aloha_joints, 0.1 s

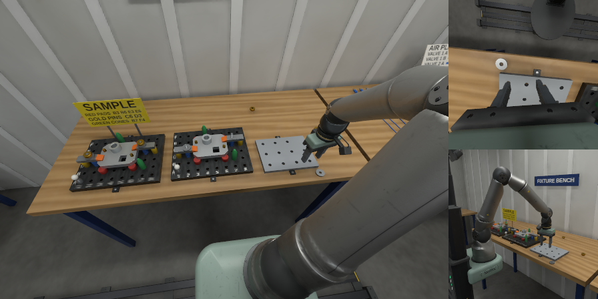R joints 69 21 39 120 -18 45 -31, 382 -243 104, 0 1 -100, -20 98 1, 54. Torso joints 510. Base. Camera 8 141 666, 62 -7 -78, -12 -99 0
[1.209, 0.362, 0.683, 2.092, -0.307, 0.792, -0.539, 0.49, 0.510, 0.000, 0.000, 0.000]

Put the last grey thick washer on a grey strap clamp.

[1.219, 0.431, 0.586, 2.044, -0.339, 0.761, -0.479, 0.49, 0.510, 0.000, 0.000, 0.000]
